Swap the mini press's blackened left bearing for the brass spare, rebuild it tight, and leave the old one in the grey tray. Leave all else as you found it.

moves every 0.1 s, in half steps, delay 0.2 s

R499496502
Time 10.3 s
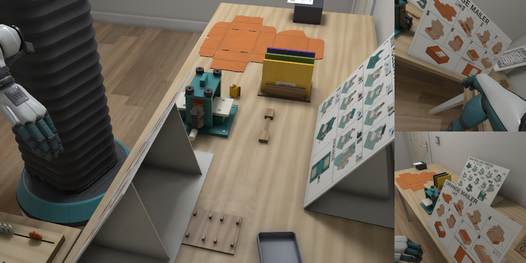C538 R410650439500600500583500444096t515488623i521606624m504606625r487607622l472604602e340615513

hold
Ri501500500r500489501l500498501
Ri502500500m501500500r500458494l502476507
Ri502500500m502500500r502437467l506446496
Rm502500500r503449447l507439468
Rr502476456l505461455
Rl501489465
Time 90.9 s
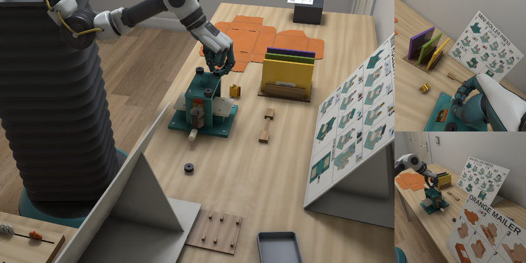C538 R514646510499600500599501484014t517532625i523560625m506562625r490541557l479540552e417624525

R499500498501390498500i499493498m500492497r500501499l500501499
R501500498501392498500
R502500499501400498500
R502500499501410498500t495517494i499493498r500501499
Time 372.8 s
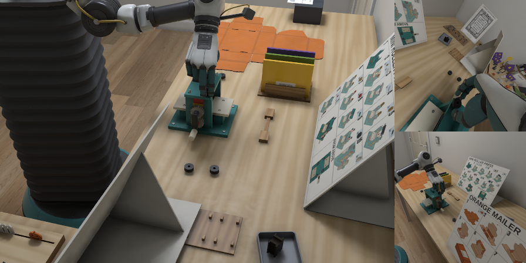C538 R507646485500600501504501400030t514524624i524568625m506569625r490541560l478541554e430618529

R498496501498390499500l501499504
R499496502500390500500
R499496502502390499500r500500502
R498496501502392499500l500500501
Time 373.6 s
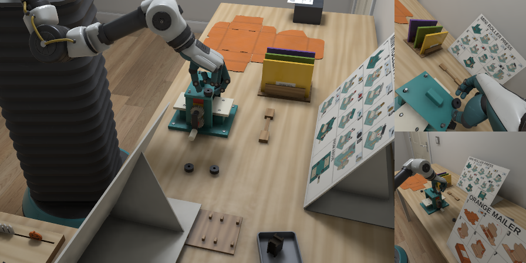C538 R507646484499600498599501510030t515524624i524568625m506569625r490540566l479539560e408619499

R498496499504404501500t500504500i500495500m500495500
R498496499502404501500t500504500i500495500m500495500
R499496502502418499500i500495500m500495500
R499498504502450499500t500501500i499500500m501500500
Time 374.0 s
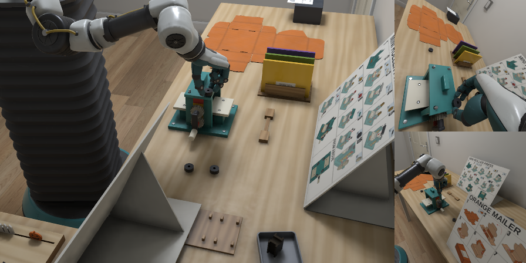C538 R507646484500600499568501573019t515529624i524563625m506563625r490540566l479539560e420609495

R497500503500496500500t500505499i499498499m500498499r500500499
R496500501499548502500t500514496i499495498m500496498r500500497l500500497
R496500501499584502500t501519494i499492497m499492496l501500497
R498498501500596500500i499492497r500500497
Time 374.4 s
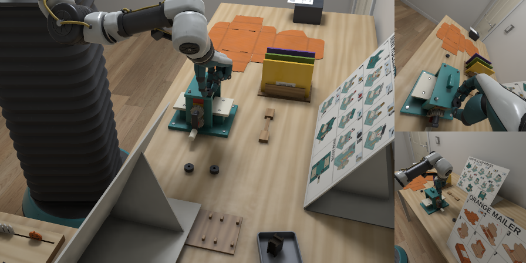C538 R507646484500600500563500578017t515530624i524562625m506562625r490540565l479539559e421607495

R499498502501596498500i498491497m499491496r500500497l501501497
R501498504499600498500
R501498504498602499500r500500497l500500498
R501498502500604500500r500500497l500500498
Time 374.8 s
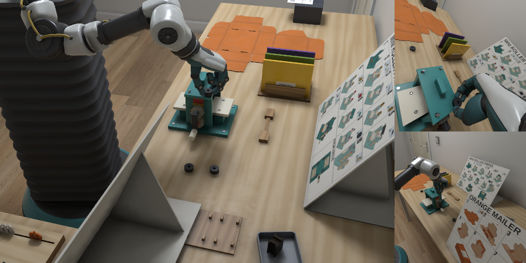C538 R506646484500600500599500517015t514531624i524561625m505561624r491540561l479540555e408618497

R499498502500606500500
R499496502498608499500
R499498502498612501500t504517495r499501498l500501498
R499498502498612501500
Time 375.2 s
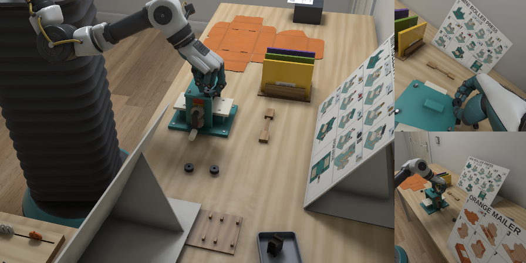C538 R506646484500600501582501442015t514531624i523561625m505560624r491540558l479540553e413625515

R499496502498614501500
R499496502498614501500m501493498r500501499l500501499
R501496502498614501500
R501496502498606499500
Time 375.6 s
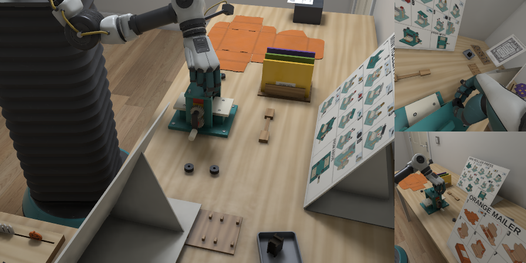C538 R506646484500600501512501401015t514531624i523561625m505560624r490541557l478541551e428620528

R499496502498592499500m500492497r500502499
R499496502500582500500t503515496i499493498m500493497r500501500
R499494502500556500500t501506499i500497500m500497499
R499490502500526500500t500499500i500501500m500501500r500499500
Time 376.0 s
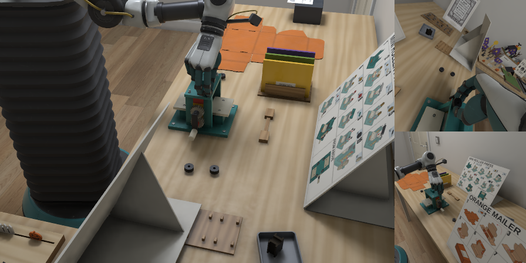C538 R507646484500600500445500417015t513531624i523561625m506561625r490543556l478542551e444604530

R499490502500482500500t501497500i500503500m500502500r500499500
R499490502500442500500t501495500i499505500m500504500
R497494503500420500500t501494500i500506500m500506499r500500503l500499503
R497496503500404500500t501496500m500506499r500499503
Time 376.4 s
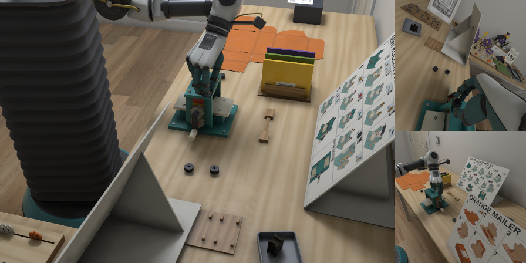C538 R507646484500600500453500412021t514528624i524564625m506565626r490542556l478542551e442606531

R498498501500394500500m500503500r500499507l501498506
R498496501500390500500i500501500
R498496501501388498500l500500503
R498496501501388498500r500500502l500500502
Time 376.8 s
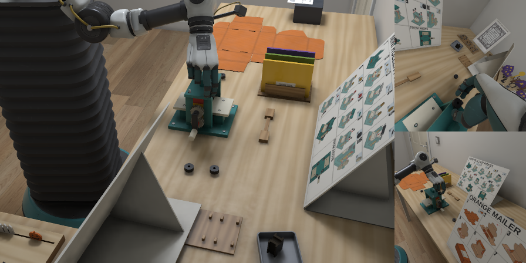C538 R507646484499600500527500404030t514524624i524569625m506570625r490540563l479539556e426621527

R498496501500388500500r500500502l500500502
R499496502500390500500
R499496502502392499500r500500502
R497496503502398499500
